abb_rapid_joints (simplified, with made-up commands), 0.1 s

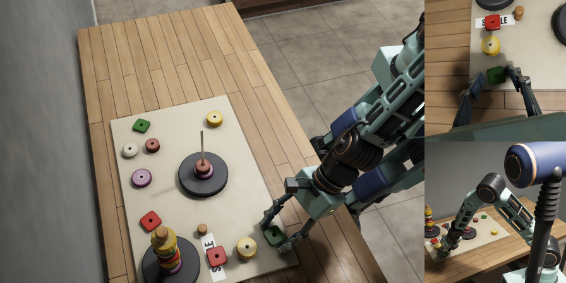R joints -60 39 -20 115 -29 0 54, 478 356 38, 46 19 -87, 39 -92 1, 60. Torso joints 393. Base. Camera 660 650 844, -6 -57 -82, -99 11 0
MoveAbsJ [-60.1,39.0,-19.7,114.7,-29.1,0.4,53.5], v10, fine, tool0;
g_MoveTo 60.3;
Set_torso [393.2];
Set_base [0.0,0.0,0.0];

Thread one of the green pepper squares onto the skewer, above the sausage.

MoveAbsJ [-60.0,38.9,-19.7,114.7,-29.1,0.6,53.5], v10, fine, tool0;
g_MoveTo 38.3;
Set_base [-0.2,-0.2,0.0];
